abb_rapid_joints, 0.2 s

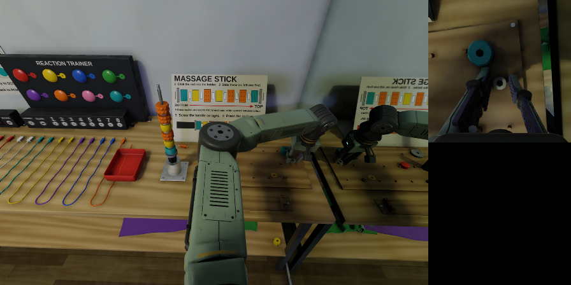R joints -18 90 97 74 102 78 120, 870 -189 23, 25 5 -97, 4 -100 -4, 30. Torso joints 616. Base. Head 11 42. Camera 238 17 623, 73 15 -67, 20 -98 0
MoveAbsJ [-17.9,89.7,96.5,74.2,102.5,77.9,119.8], vmax, fine, tool0;
g_MoveTo 30.1;
Set_torso [616.1];
Set_base [0.0,0.0,0.0];
Set_head [11.5,41.7];

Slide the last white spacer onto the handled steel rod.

MoveAbsJ [-18.1,89.6,96.5,74.3,102.5,77.6,120.1], vmax, fine, tool0;
g_MoveTo 14.1;
Set_base [-0.1,0.0,0.0];
Set_head [11.4,41.7];
